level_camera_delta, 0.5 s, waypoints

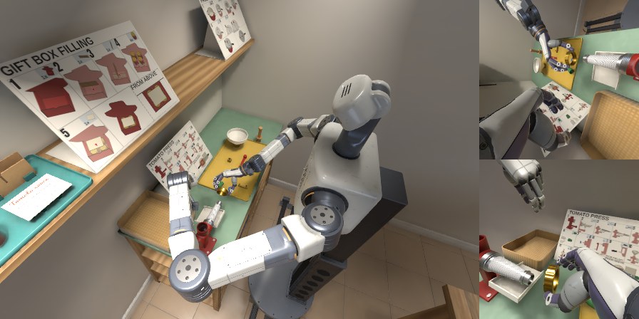R -25 932 685, -33 82 -46, -93 -22 28, 59, tips 21 13 124, 25 82 128, 4 93 125, -12 94 122, -28 95 107. L -203 802 584, -55 81 21, -62 -23 -75, 44, tips 15 -17 124, 23 -76 126, 6 -77 125, -10 -40 66, -21 -39 59. Base. Camera 1891, 5 72 70, 100 -6 0

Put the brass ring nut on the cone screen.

R500526466481505502486t502514498i498487499m500501500r500500500l500500500 L500500500500500500501t500501500i500500500m500499500r500500500l500500500 B500500500
